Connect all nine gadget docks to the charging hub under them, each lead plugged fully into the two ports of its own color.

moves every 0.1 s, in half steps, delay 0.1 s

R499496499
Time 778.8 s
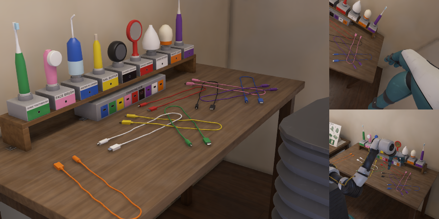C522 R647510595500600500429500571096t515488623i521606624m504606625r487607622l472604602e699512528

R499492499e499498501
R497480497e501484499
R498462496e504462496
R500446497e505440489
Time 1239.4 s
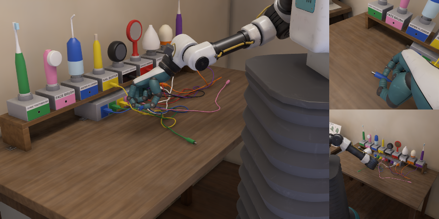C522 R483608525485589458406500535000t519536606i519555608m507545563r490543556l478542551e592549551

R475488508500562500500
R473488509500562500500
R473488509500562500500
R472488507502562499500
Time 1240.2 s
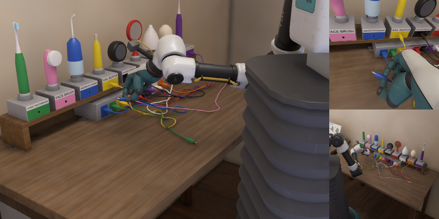C522 R471604530457589484466500594000t519536606i519555608m507545563r490543556l478542551e580578514

R474488511502560499500
R475488512502560499500
R476486514502562499500
R478486518500562500500t501517490i504483488m500500499
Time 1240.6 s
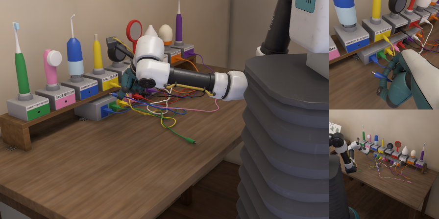C522 R466602534455589506514500599000t519536606i519555608m507545563r490543556l478542551e559580498

R480488521500560500500t501518489i504482487
R476500526500554500500t501514492i503485490r500501499l500500499
R469518530502542499500t500510495i502489494m500500499
R464528530502528499500t500508496i502491495
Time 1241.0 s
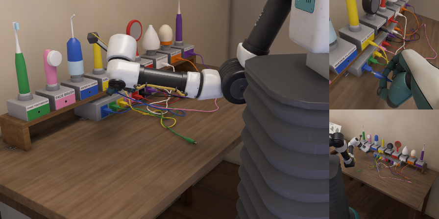C522 R462601539460589522548501588000t518535606i519555608m507545562r490543556l478542551e546577496

R465528527500514500500i501491494
R473518521t502511494i500489493m500500501
Rt502513492i501487491
Rt502512493i502488492
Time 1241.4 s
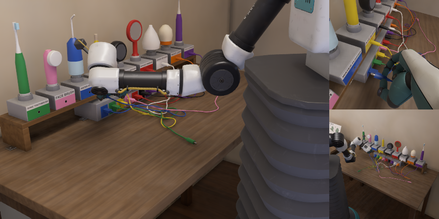C522 R455607545463589527559500580000t517535606i519555608m507545562r490543555l478542550e536571497

Rt501508496i502491495
hold
hold
Ri501491494
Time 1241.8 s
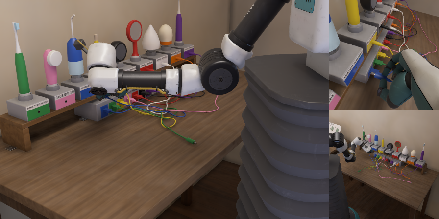C522 R454607545463589527559500581000t518535606i520555608m507545563r490543555l478542550e536571497

hold
hold
hold
hold
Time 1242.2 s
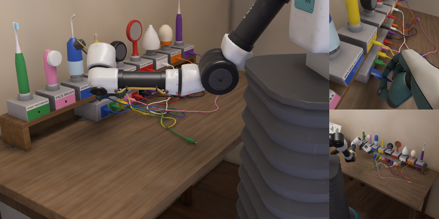C522 R454607545463589527559500581000t518535606i519555608m507545563r490543555l478542550e536571497

hold
R491496505498500497500
R482496513496500493500
R476494519495500491500
R478496518493500492500
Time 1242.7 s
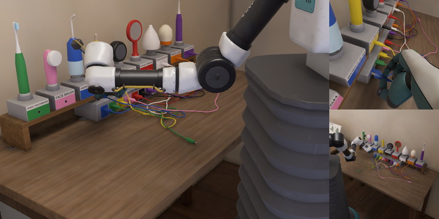C522 R453607546465590526559500581000t518535606i519555608m507545563r490543555l478542550e533569497

R480496517494500494500
R485496514497500495500
R489496509
R493496504
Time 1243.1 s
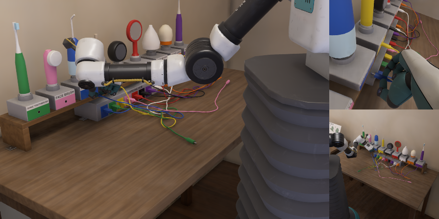C522 R448607550470593522559500581000t518535606i519555608m507545563r490543555l478542550e525563499

R495494503
R497496502
hold
Rt501511494i502489493l501500501
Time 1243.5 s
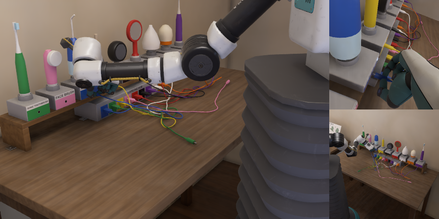C522 R447607551470593522559500581000t517535606i519555608m507545563r490543555l478542550e524562499

Rt502513493i503487491
Rt502515492i503485490
Rt503517490i502483488
Rt504519489i504482487
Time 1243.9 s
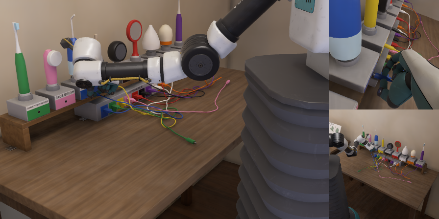C522 R447607551470593522559500581000t517535606i519555608m507545563r490543555l478542551e524562499

Rt503520488i504481486
hold
R500494500t503519488
R496492500
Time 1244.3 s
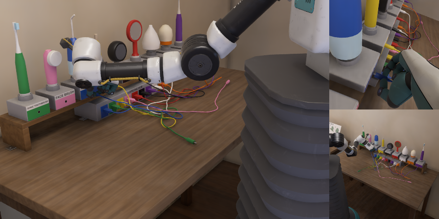C522 R447607551470593522559500581000t517535606i519555608m507545563r490543555l478542551e524562499

R492492502
R490490503
hold
hold
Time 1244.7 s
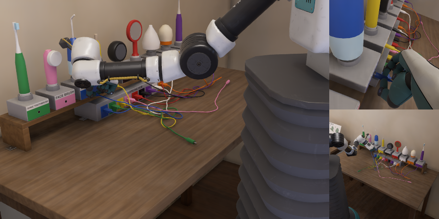C522 R446607551471593522559500581000t517536606i519555608m507545563r490543555l478542551e523561499

R494492501
R492490502t505524483i506476479
R489490504t505526482i506475478
R486490504t506526481
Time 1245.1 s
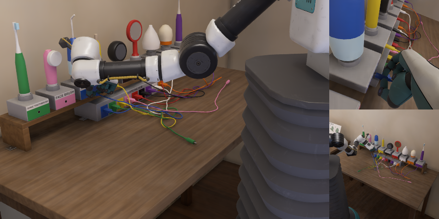C522 R446607552471593522559500581000t516536606i519555608m507545563r490543555l478542551e522561499

R484488505i507475477
hold
hold
hold
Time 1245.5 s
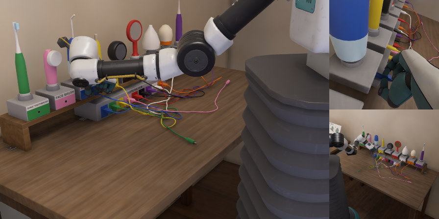C522 R445607552471593522559500580000t516537606i518556608m507545563r490543555l478542551e521560499

R494492501t503514492i504485490
R496492500t500499500i500499500
R499494498500500500500t500498500i500502500
R501496497t500496500i499504500
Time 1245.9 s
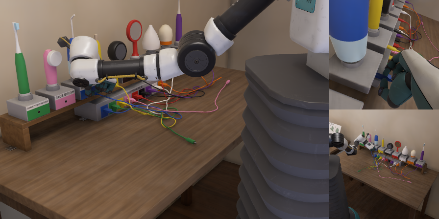C522 R445606552470593522559500581000t516536606i518556609m507545563r490543555l478542551e521560499

R504498495t500493500i499508499m500499503r500499502l500499501
R509494492t501493501i499508499m500499506r501496504l501497503
R516480491t501498500i499505499r500499505l500499504
R521462488i500501500m499500506r500499503l500499503
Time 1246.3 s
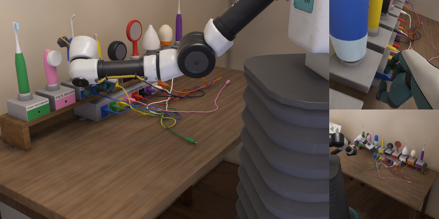C522 R446605551471593522559500581011t517528606i517565608m507544568r490541559l478540553e523561499

R533446481i500499500m499500505r500500506l500501504
R548440479500504500500t500498500i500501500m500499505l501499504
R561458497500512500500r500499505l501499504
R566484522503518501500m500500502r500500502
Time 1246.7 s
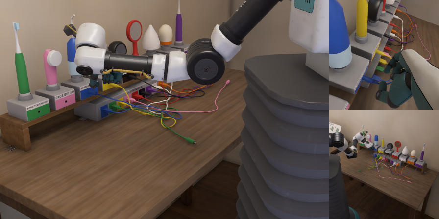C522 R453596548471593522561500580010t517529606i517565608m506543573r490540564l478539558e528565500

R557502534503520501500
R542508529501516502500
R522504515
R508500502
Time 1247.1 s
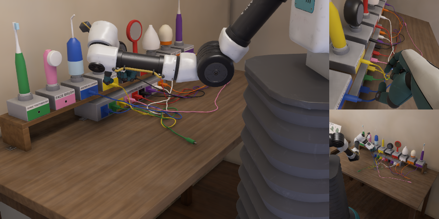C522 R463597554473592527570500572012t517528606i517566608m506544574r490540566l479539559e534568505

hold
hold
R502496499 B499498499
B496494494
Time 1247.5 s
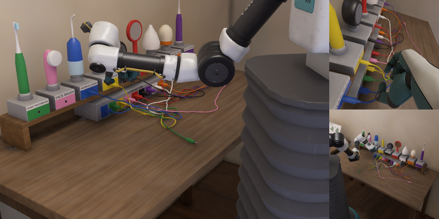C522 R463597554473592527570500572012t517528606i517566608m506544574r490540566l479539559e535569506

B491488488
B487481481
B483475476
B479471472
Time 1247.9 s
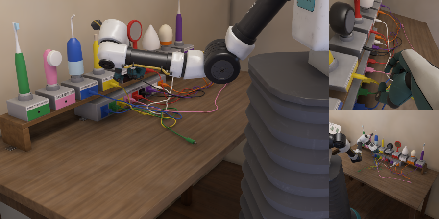C522 R472597566474592528573499569012t517528606i517566608m506544574r490540566l479539559e540569513

R503498501 B477468469
B476466467
B476466467
B477468469
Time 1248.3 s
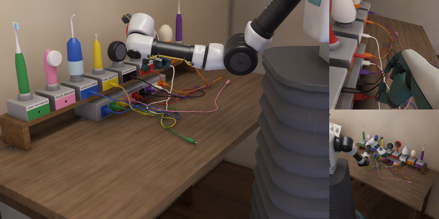C522 R493597591477593530579500561012t517528606i517566608m506544574r490540566l479539559e556569531

B479470470
B481473473
B485478478
B489484485
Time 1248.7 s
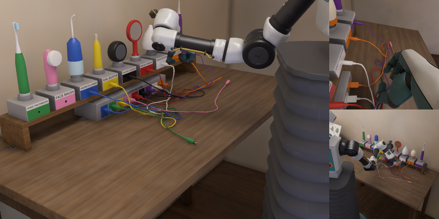C522 R515597611479593532584500554012t517528606i517566608m506544574r490540566l479539559e572569546

B493491491
hold
hold
hold
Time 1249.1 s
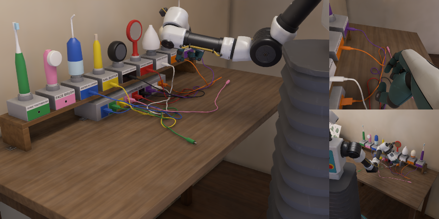C522 R521597616480592532585500552012t517528606i517566608m506544574r490540566l479539559e579569551

hold
hold
hold
hold
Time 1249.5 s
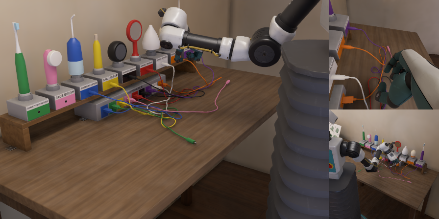C522 R520597616480593532585500552012t517528606i517566608m506544574r490540566l479539559e578569551

hold
hold
R521510510503508503500
R546526524507518504500
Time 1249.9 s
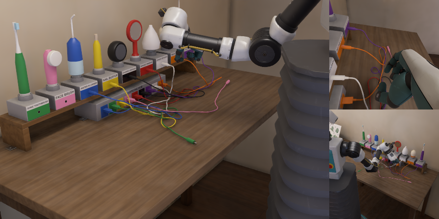C522 R521597616480592533585500552012t517528606i517566608m506544574r490540566l479539559e579569551

R573540540507526504500
R586542547507530504500
R596542552506534503500
R597538550504536501500
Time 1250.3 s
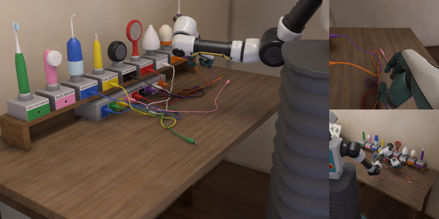C522 R536606625484590541594500535012t517528606i517566608m506544574r490540566l479539559e587570557

R601532549503538500500
R601526549501538499500
R597526545499536499500
R586530539499532499500
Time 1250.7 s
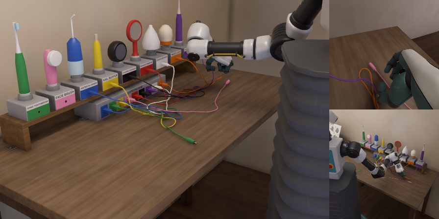C522 R556613636495589545599500510012t517528606i517566608m506544574r490540566l479539559e598568566

R559538523499522499500
R524540507
R503528497
hold
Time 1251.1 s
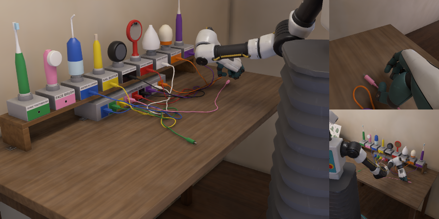C522 R566622640501590544600500497012t517528606i517566608m506544574r490540566l479539559e600567569

hold
hold
R501506510500502500500
R501516524499506501500t500504499i500496498m500500499r500500499
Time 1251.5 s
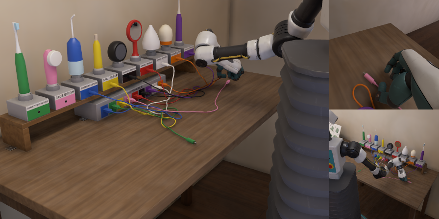C522 R566622640501590544600500497012t517528606i517566608m506544574r490540566l479539559e600567569

R501522530499508501500t501500500i500499500m500500501r500500501
R500522528500506500500t501505499i501495499m500500499r500500499l500500499
R501520518500504500500t500499501i500501501m500500501r500500501l500500501
R501518510
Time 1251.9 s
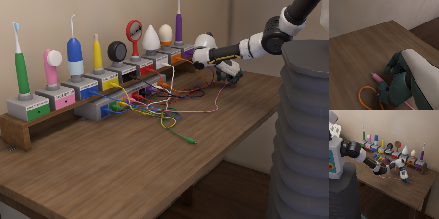C522 R566627647503590543600500493008t518530606i518563607m506543574r490540566l479539559e592564570

R501516501
R501512499
R503504497
hold
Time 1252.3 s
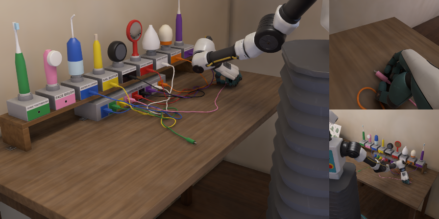C522 R566631648503590543600500492010t517529606i518565608m506543574r490540566l478539560e586562569

hold
Rt500505500i500495500
hold
hold
Ri501495500
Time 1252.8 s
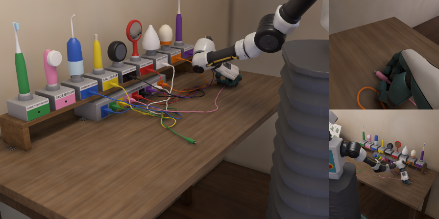C522 R566631648503590543600500492006t518532606i518562608m506543574r490540566l478539560e586562569

Ri501495500
R501496496t500498500i501495500
Rt500500499i500498499r500500499l500500499
Rt500505498i500495497m500500498r500500497l501501498
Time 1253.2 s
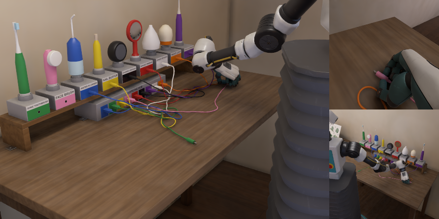C522 R566631648503590543600500492002t518533606i519558608m506543574r490540566l478539560e587562569

Rt501508497i501494496m500500497l501500497
R501498499t500504499i501497499m500500497r500500497l501501497
Rt500504499i500497499m500500497r500500497
Rm500500497r500500497l500500498
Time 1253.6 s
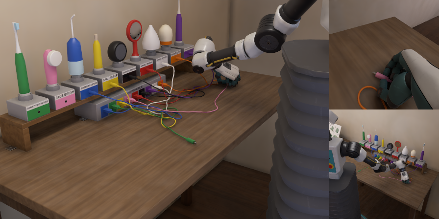C522 R566631648503590543600500492000t518534605i519556607m506544572r490540563l479540557e586562569

R501498496t501504499i501495498m500500497r500500497l500500498
Rt501506498i501494497m500500497r500500497l500500498
Rt501507497i501493497m500500497l500501498
Rt501508497i501492496m500500497r500501497l500501498
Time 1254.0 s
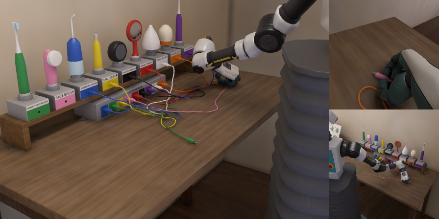C522 R566631648503590543600500492000t518535606i519556607m506544568r490540560l479540554e586562569

Rt501509496m500500497l500501498
Ri502491495m500500497l500501498
Rm500501498r499501498
Rm500501498l500501499
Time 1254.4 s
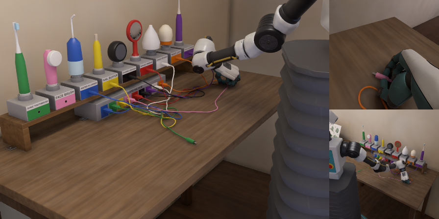C522 R566631648503590543600500492000t517535605i519556607m506544564r490541557l478541552e586562569

R501490499t502513494i502487493m500501500r499502499
R501472499t503519489i504482488r500501500
R499450493
R490430482500492500500t502516491i503485490m500500499r500501499
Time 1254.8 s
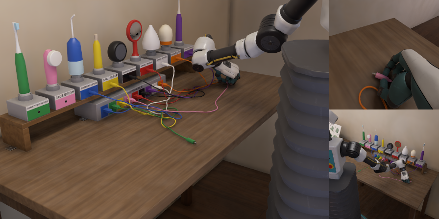C522 R566628648503590543600500492000t517536606i519556608m506545564r490543556l478542551e588562570

R480422466500484500500t502514493i503486492l500500499
R467424446500472500500t502516491i503485490
R453434429497464500500t503518489i504483488
R440444419497458500500t503520487i504481486
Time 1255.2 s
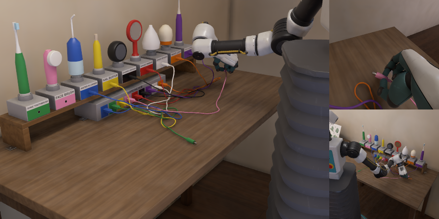C522 R561614640497590543600500506000t517536606i519555608m506545563r490543555l478542550e600565570

R433450420497458500500t503521487
R426460424499458499500
R420466427499460499500
R411472430499460499500
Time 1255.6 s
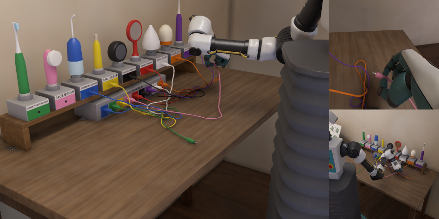C522 R544604622484591538592500538000t517536606i519555608m506545563r490543555l478542550e600572560

R411476436500462500500t502516490i503484489
R411480438499462501500t501512493i502488492m500501499
R420482444499466501500t501509495i502490494
R438486457500474500500
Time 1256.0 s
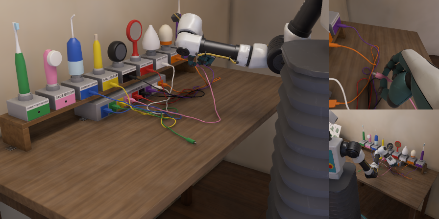C522 R526600610475592532580500561000t517536606i520556608m506546562r490543555l478542550e590575548

R455488469500482500500
R478494483500490500500
R493494493
hold
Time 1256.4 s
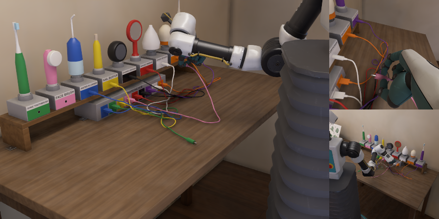C522 R520599606473592530574500567000t517535606i523555608m506546562r490543555l478542550e586575544

Rt503511494m500499501
hold
B502503501
B506510505
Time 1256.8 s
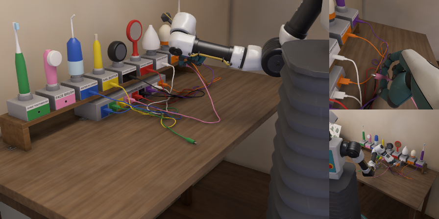C522 R520599606473592530574500567000t517535607i523555608m506545562r490543555l478542550e586575544

B513520511
B519530517
B524538521
B528545524
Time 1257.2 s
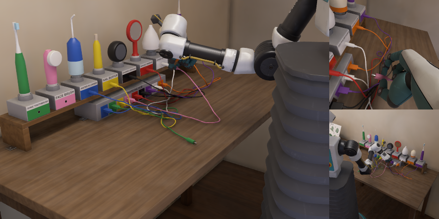C522 R505599591471592528571500570000t517535607i523555608m506545563r490543555l478542550e573575532

B532551527
Rt504511494 B534554529
B535556531
B534555530
